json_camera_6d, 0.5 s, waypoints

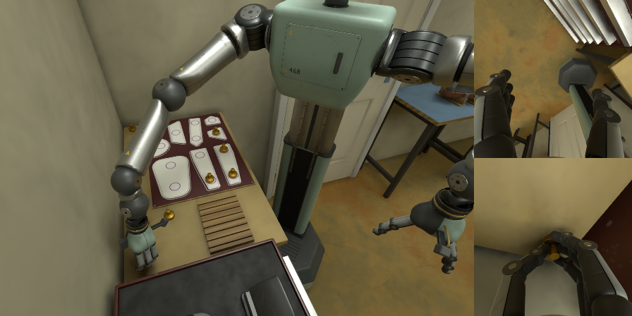R -302 328 806, -9 86 50, 75 39 -53, 10, tips 0 -14 145, 23 5 147, 0 14 147, -23 6 147. L 424 210 611, -1 73 68, -86 -35 36, 126, tips 0 76 145, 23 -74 147, 0 -74 147, -23 -74 147. Base. Camera 1676, 2 -74 -67
{"right": {"position": [-0.302, 0.328, 0.806], "rotation": [0.654, -0.325, 0.684, 0.751, 0.388, -0.534], "gripper": 0.010, "thumb": [0.000, -0.014, 0.145], "index": [0.023, 0.005, 0.147], "middle": [0.000, 0.014, 0.147], "ring": [-0.023, 0.006, 0.147]}, "left": {"position": [0.424, 0.210, 0.611], "rotation": [-0.507, 0.582, -0.636, -0.862, -0.353, 0.364], "gripper": 0.126, "thumb": [0.000, 0.076, 0.145], "index": [0.023, -0.074, 0.147], "middle": [0.000, -0.074, 0.147], "ring": [-0.023, -0.074, 0.147]}, "base": [0.000, 0.000, 0.000]}

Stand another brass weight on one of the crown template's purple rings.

{"right": {"position": [-0.302, 0.327, 0.807], "rotation": [0.653, -0.325, 0.684, 0.751, 0.388, -0.534], "gripper": 0.000, "thumb": [0.000, -0.001, 0.141], "index": [0.023, 0.001, 0.144], "middle": [0.000, 0.006, 0.144], "ring": [-0.023, 0.002, 0.144]}, "left": {"position": [0.424, 0.210, 0.611], "rotation": [-0.507, 0.583, -0.635, -0.862, -0.353, 0.364], "gripper": 0.126, "thumb": [0.000, 0.076, 0.145], "index": [0.023, -0.074, 0.147], "middle": [0.000, -0.074, 0.147], "ring": [-0.023, -0.074, 0.147]}, "base": [0.000, 0.000, 0.000]}
